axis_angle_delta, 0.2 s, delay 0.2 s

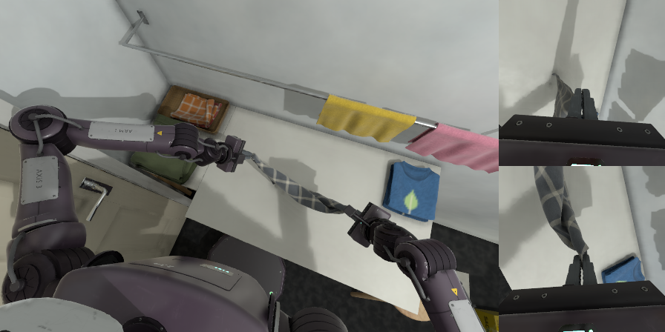R 354 -372 236, 40 10 -91, 86 -38 34, 3. L 483 9 245, 37 -40 -84, 85 -22 48, 2. Base. Camera 213 -127 988, 29 15 -94, 22 -97 -9

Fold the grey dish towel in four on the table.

right position: 1.0 0.1 -0.8; rotation: -0.22 -0.81 0.54 1.8; gripper: 0.1
left position: 1.0 0.2 -0.8; rotation: -0.52 -0.85 0.07 0.5; gripper: 0.0
base: 0.0 0.0 0.0
